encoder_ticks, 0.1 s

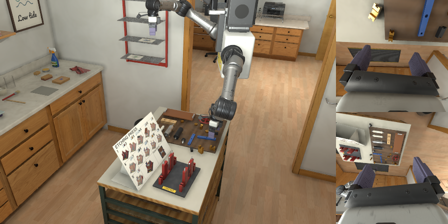R joints 122 21 -99 79 -62 98 -123, 544 -87 699, 0 0 -100, 0 -100 0, 94. L joints 33 70 -112 137 13 -65 67, 115 290 150, 0 -1 -100, -42 -91 0, 94. Torso joints 748. Base. Camera 345 1841 1195, 4 -86 -50, -100 -5 1
3433,2290,919,2948,1348,3166,653,94,2421,2839,779,3610,2200,1309,2808,94,748,0,0,2048

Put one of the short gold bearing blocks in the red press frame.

3433,2290,919,2948,1348,3166,653,94,2415,2833,780,3596,2196,1317,2810,54,748,0,0,2048
